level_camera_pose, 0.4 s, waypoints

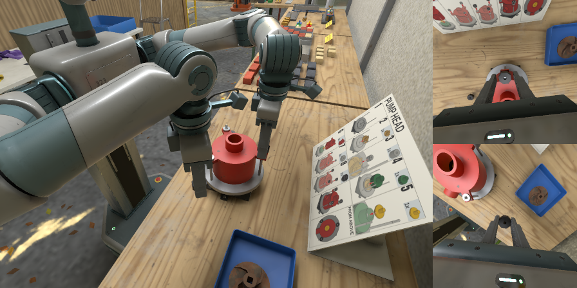R -47 384 297, 0 100 0, 18 0 -98, 32. L 124 415 448, 0 100 0, -33 0 -95, 48. Base. Camera 586, -2 67 75, 100 2 0
R488596324500600500518500402032 L531604362500600500467500405048 B500500500

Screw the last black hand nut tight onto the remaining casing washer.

R488596324500600500518500402000 L530590365500600500496500400048
